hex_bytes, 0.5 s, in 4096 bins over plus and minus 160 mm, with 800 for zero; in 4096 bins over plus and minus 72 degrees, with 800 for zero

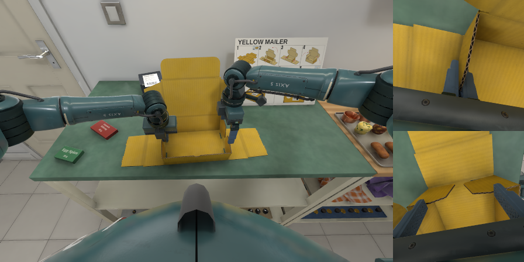R 112 430 405, 0 100 1, 10 1 -100, 109. L -124 495 409, -1 98 20, 100 0 7, 3. Base. Head 0 48. Camera 522, 0 74 67, 100 0 0

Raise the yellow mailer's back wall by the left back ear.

8027EB8577F88058021BA807805801800800800F65800800800800800
